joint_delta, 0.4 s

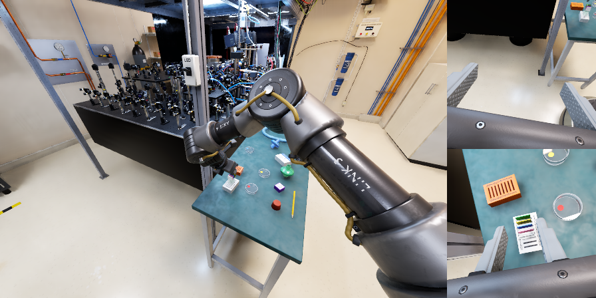R joints 115 -11 -134 85 -71 2 44, 628 -114 124, 45 -42 -79, -69 -73 0, 39. L joints 88 120 -52 116 -64 42 -111, 304 552 347, 71 -44 -55, -62 -77 -18, 110. Torso joints 601. Base. Head -8 34. Camera 137 -12 576, 82 -12 -56, -15 -99 0

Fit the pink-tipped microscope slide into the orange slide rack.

R452508499482493452492495 L501500498501501499500500 T501 B500500500
